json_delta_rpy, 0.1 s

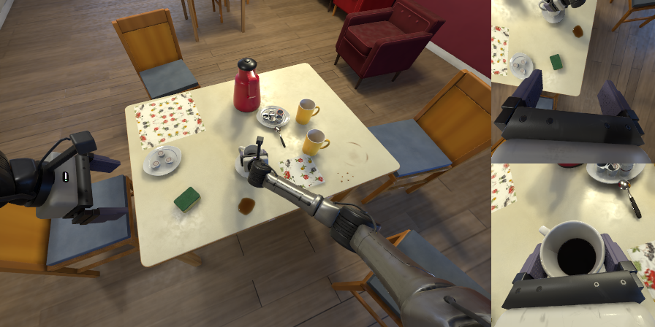R 666 -226 842, 81 -20 -55, -24 -97 0, 83. L 473 161 1202, 11 -54 -83, -99 -2 -12, 94. Base. Head -21 59. Camera 224 -24 1571, 49 -19 -85, -36 -93 0

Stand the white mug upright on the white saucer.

{"right": {"position": {"x": 1.0, "y": 1.2, "z": -2.8}, "grip": 0.80}}
